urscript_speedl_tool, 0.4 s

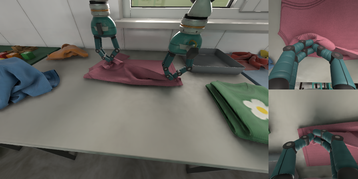R 151 208 285, -1 100 0, -99 -1 11, 0, tips 0 -6 142, 12 7 144, -12 8 144. L -110 184 383, 0 100 0, 99 0 -10, 0, tips 0 5 142, 12 -8 145, -12 -3 143. Base. Head 5 45. Camera 1034, 0 71 71, 100 0 0

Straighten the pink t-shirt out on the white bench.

speedl(in_tool([-0.011, 0.000, 0.032, 0.00, 0.00, 0.00]), a=5) # right
rq_move(255) # right
set_thumb([0.000, 0.000, 0.000]) # right
set_index([0.000, 0.000, 0.000]) # right
set_middle([0.000, 0.000, 0.000]) # right
speedl(in_tool([0.023, -0.002, 0.080, 0.00, 0.00, 0.00]), a=5) # left
rq_move(255) # left
set_thumb([0.000, 0.000, 0.000]) # left
set_index([0.000, 0.000, 0.000]) # left
set_middle([0.000, 0.000, 0.000]) # left
set_base([0.000, 0.000, 0.000])
set_head([0.00, 0.00])
